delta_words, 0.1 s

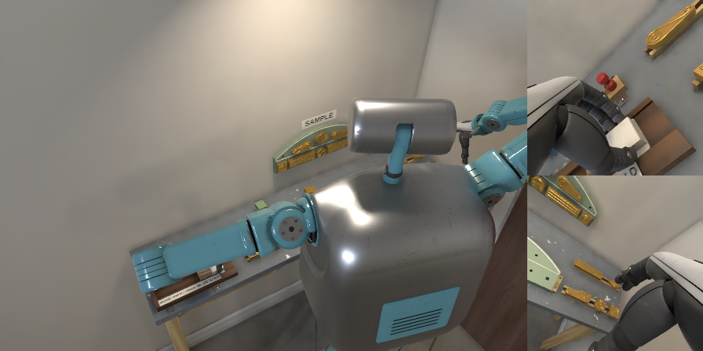R 604 852 1095, 0 100 0, -23 0 97, 96, tips 15 -12 123, 21 106 124, 4 106 125. L -208 1114 848, 1 100 -1, 47 -1 -88, 30, tips 15 -23 124, 24 -69 126, 7 -69 125. Base. Camera 1151, -3 65 76, 100 4 0

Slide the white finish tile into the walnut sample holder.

R right 0 L left 14 near 8 tipaway 0 close 15t501478494i498512497m499510497 B500500500
